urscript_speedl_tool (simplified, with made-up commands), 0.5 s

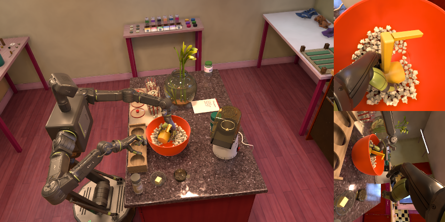R -215 1099 937, 71 70 -5, 32 -25 91, 42, tips 15 19 124, 24 75 125, 6 76 125, -10 40 66, -21 39 59. L -107 1289 1198, -55 79 -29, -83 -48 28, 67, tips 17 -6 125, 21 -88 126, 4 -89 125, -13 -90 121, -28 -85 109. Base. Camera 2267, -5 66 75, 100 7 0

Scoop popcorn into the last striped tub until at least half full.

right: speedl(in_tool([0.000, 0.000, 0.000, 0.00, 0.00, 0.00]), a=5)
right: rq_move(143)
right: set_thumb([0.000, 0.000, 0.000])
right: set_index([0.000, 0.000, 0.000])
right: set_middle([0.000, 0.000, 0.000])
right: set_ring([0.000, 0.000, 0.000])
right: set_little([0.000, 0.000, 0.000])
left: speedl(in_tool([-0.014, 0.004, -0.034, 0.37, -0.60, -0.04]), a=5)
left: rq_move(115)
left: set_thumb([0.000, 0.000, 0.000])
left: set_index([0.000, 0.000, 0.000])
left: set_middle([0.000, 0.000, 0.000])
left: set_ring([0.000, 0.000, 0.000])
left: set_little([0.000, 0.000, 0.000])
set_base([0.000, 0.000, 0.000])
